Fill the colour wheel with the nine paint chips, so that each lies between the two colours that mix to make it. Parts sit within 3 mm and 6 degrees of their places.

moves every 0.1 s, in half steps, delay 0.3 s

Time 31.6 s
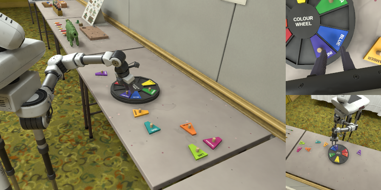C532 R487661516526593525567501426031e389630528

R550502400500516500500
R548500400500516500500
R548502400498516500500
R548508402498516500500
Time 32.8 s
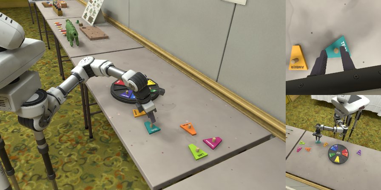C532 R515665460531594514539501408031e433625513

hold
R500504500
R500516500498502498500
R500528498
R500536498
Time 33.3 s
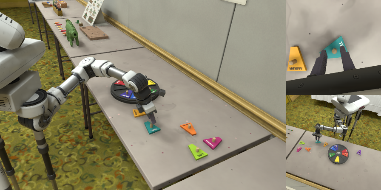C532 R515665459532594514538501407031e433625513

R500536500
R498526500
R498514500
R500506500
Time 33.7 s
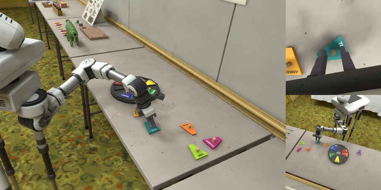C532 R515671459532594513537500407031e433628514

hold
hold
hold
R500498500500500500469
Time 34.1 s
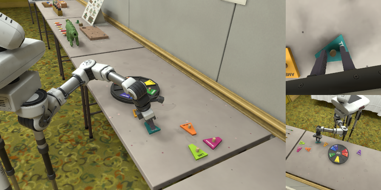C532 R515674459533594513537500407031e433630515

hold
R500500500
hold
hold
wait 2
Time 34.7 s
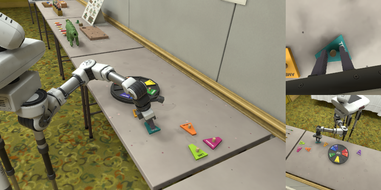C532 R515674459533594513537500407021e433630515

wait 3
R500480500
R500458504
R498438518
R496432539
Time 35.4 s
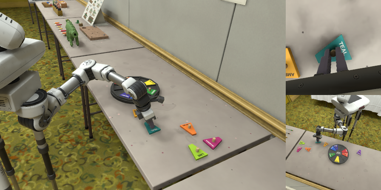C532 R515674459532594513537500407012e433630515

R493444571
R488466598
R486486614
R486496620500498500500
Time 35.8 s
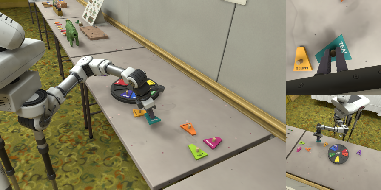C532 R515661465533594513537500407012e430625515

R487502622e445530530
R484502620
R484502620
R486500620
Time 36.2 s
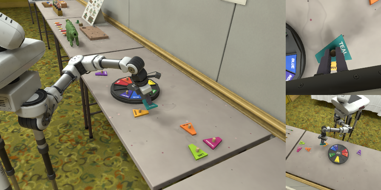C532 R512658489533594513537499407012e417627522

R488506612
R488514598
R491526569500498500500
R494532543
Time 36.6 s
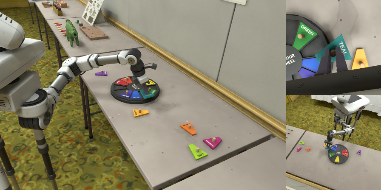C532 R508658515533594512537499407012e407632526

R496526523
R499516508
hold
hold
